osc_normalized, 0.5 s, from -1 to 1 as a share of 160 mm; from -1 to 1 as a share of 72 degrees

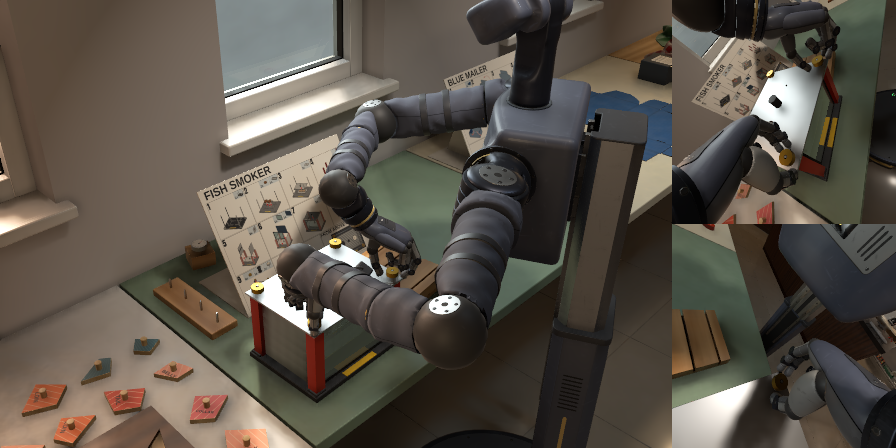R 264 110 185, -1 1 -100, -94 -34 1, 33, tips 15 23 124, 24 71 125, 6 71 125, -10 40 66, -22 39 59. L 351 313 184, -1 0 -100, -36 93 1, 32, tips 15 -23 124, 24 -70 125, 6 -71 125, -10 -41 66, -21 -39 60. Base. Camera -74 1307 1062, 30 -79 -53, -94 -35 -1

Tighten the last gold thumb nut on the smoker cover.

[0.001, 0.004, 0.003, -0.003, -0.004, 0.503, 0.31, 0.000, 0.000, 0.000, 0.000, 0.000, 0.000, 0.000, 0.000, 0.000, 0.000, 0.000, 0.000, 0.000, 0.000, 0.000, -0.004, -0.005, 0.000, -0.003, 0.000, 0.508, 0.32, 0.000, 0.000, 0.000, 0.000, 0.000, 0.000, 0.000, 0.000, 0.000, 0.000, 0.000, 0.000, 0.000, 0.000, 0.000, 0.000, 0.000, 0.000]
